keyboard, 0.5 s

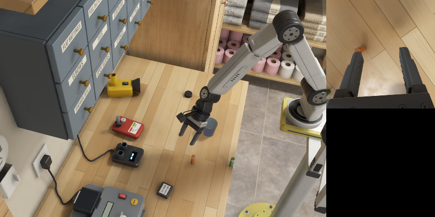R 134 1077 831, -36 86 -35, -69 0 72, 46. Camera 1190, 3 74 67, 100 -4 0

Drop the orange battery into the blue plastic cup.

> d39 f10 s17 q6
